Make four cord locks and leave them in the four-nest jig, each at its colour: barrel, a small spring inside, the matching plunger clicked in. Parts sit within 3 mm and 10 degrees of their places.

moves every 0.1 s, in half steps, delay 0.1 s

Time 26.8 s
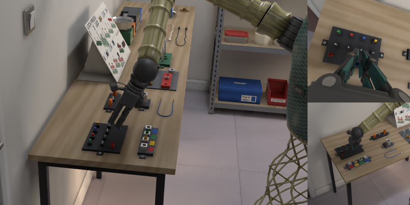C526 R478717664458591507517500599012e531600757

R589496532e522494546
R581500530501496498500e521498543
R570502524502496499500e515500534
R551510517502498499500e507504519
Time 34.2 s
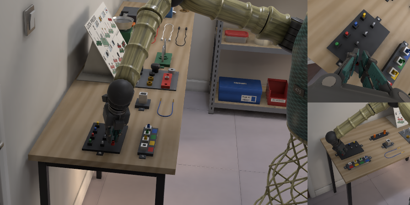C526 R473721644486591540595500532012e521609718

R524474497502466501500
R528486496502464501500
R533496495501464498500
R533500495501464498500
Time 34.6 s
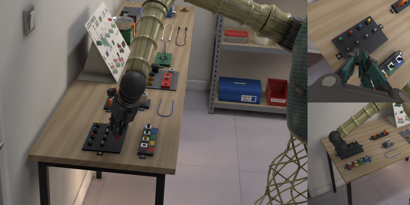C526 R478716643476590536584500555012e523603722

R533500495500464500500e505492526
R535500495500464500500
R535498495499464498500
R533498495501464498500
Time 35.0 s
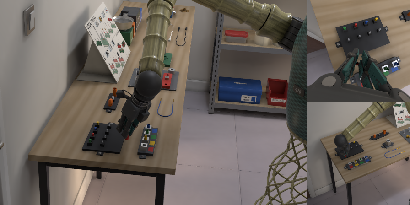C526 R486716642468590528565500576012e524600727

R535500495500464500500
R535502495500464500500
R533500495500464500500
R531500494500464500500
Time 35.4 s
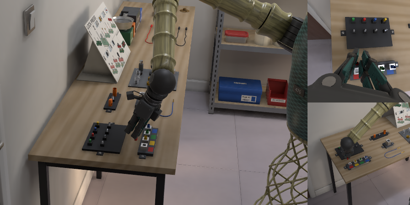C526 R493716641461591518542500591012e526598732

R526502495500466500500
R520510495500472500500
R511516497501478498500
R507516498501488498500
